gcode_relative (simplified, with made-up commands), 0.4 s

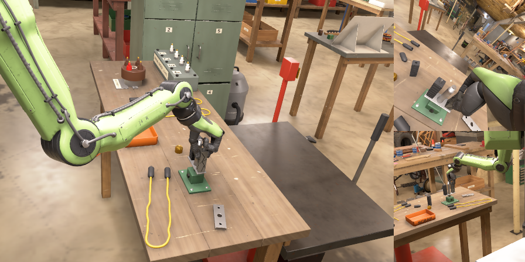R 532 -338 123, -1 -2 -100, 87 -50 0, 6, tips 16 32 124, 15 62 125, 7 44 68, -10 41 60. Base. Camera -194 -836 705, 70 51 -50, 64 -76 12

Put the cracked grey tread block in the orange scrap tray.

G91 G1 X0.0 Y0.1 Z25.9 A0.1 B0.0 C-1.4 S0.0
M100 (middle) 0.1 0.2 -3.7
M100 (ring) 0.0 1.0 -1.4
